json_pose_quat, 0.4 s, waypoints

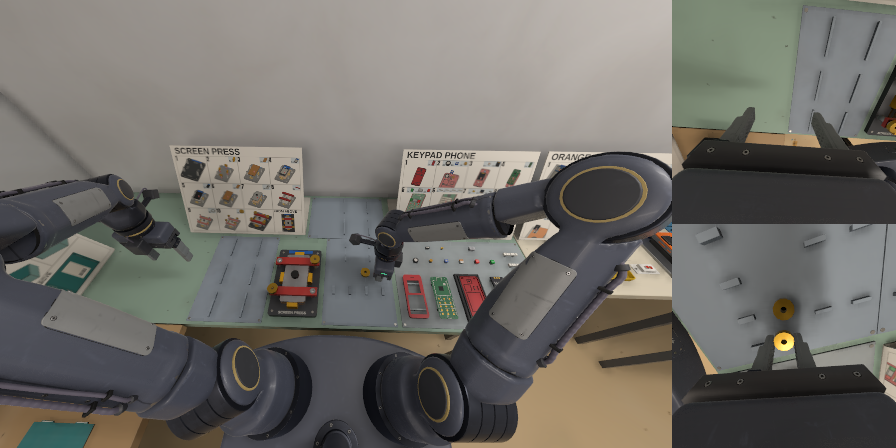R 359 -120 33, 0 0 -100, 98 -18 0, 27. L 336 455 141, -1 0 -100, 0 -100 0, 82. Base. Camera 48 3 665, 62 2 -79, 3 -100 0
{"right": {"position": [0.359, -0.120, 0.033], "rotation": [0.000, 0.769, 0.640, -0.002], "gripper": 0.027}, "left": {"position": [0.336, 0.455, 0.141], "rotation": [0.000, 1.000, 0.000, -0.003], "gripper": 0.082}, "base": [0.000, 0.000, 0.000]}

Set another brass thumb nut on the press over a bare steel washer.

{"right": {"position": [0.335, -0.047, 0.060], "rotation": [0.001, 0.588, 0.809, -0.003], "gripper": 0.021}, "left": {"position": [0.336, 0.456, 0.141], "rotation": [0.003, 1.000, 0.002, -0.005]}, "base": [0.000, 0.000, -0.001]}
